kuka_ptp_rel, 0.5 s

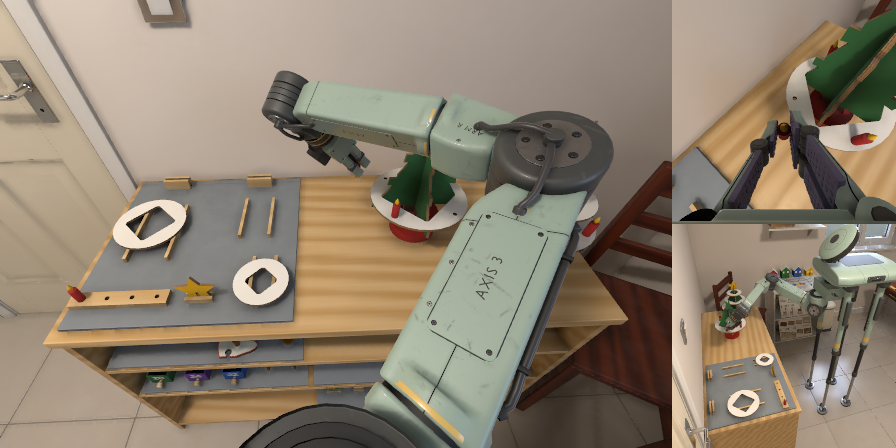R joints 46 109 -93 101 -110 94 105, 826 -78 179, 40 -50 -77, -78 -62 0, 15. Torso joints 604. Base. Head -3 46. Camera 237 -4 595, 70 -3 -72, -5 -100 0

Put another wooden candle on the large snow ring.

PTP_REL {A1 0.12, A2 -2.36, A3 -3.24, A4 -10.02, A5 -1.69, A6 -1.66, A7 -1.84}
GRIP(8.8)
